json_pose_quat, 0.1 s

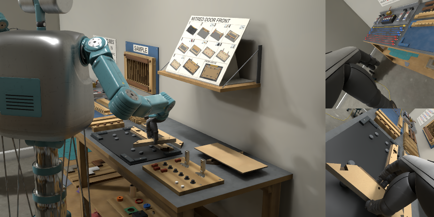R 186 -426 49, 1 -1 -100, 81 59 0, 39, tips 15 19 124, 21 73 125, 4 73 125. L 381 380 362, 0 0 -100, -94 -34 0, 96, tips 15 12 123, 21 -106 124, 4 -106 125. Base. Camera -1521 -893 656, 94 23 -25, 24 -97 0
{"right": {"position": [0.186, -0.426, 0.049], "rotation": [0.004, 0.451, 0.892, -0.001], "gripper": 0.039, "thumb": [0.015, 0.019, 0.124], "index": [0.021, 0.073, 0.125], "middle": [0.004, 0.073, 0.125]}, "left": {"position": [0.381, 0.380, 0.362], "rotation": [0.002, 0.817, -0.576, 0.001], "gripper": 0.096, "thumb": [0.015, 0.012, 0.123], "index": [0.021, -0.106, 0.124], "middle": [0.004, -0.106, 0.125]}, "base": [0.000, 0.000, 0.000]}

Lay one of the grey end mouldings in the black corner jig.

{"right": {"position": [0.155, -0.427, 0.037], "rotation": [0.000, 0.402, 0.915, -0.004], "gripper": 0.024, "thumb": [0.017, 0.044, 0.118], "index": [0.020, 0.057, 0.122], "middle": [0.004, 0.065, 0.123]}}
